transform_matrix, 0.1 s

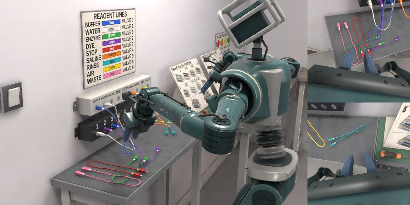R 368 -396 1039, 54 19 -82, 34 -94 0, 30. L 375 350 1028, 51 -28 -81, -45 -89 2, 30. Base. Camera -285 1499 1516, 43 -86 -26, -90 -45 1
right matrix: 0.772 0.336 0.539 0.368 0.277 -0.942 0.189 -0.396 0.571 0.004 -0.821 1.039; gripper: 0.030
left matrix: 0.730 -0.452 0.513 0.375 -0.358 -0.892 -0.275 0.350 0.582 0.017 -0.813 1.028; gripper: 0.030
base: 0.000 0.000 0.000

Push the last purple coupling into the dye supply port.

right matrix: 0.773 0.336 0.539 0.368 0.277 -0.942 0.189 -0.396 0.571 0.003 -0.821 1.039
left matrix: 0.683 -0.562 0.466 0.381 -0.450 -0.827 -0.337 0.301 0.575 0.021 -0.818 1.016
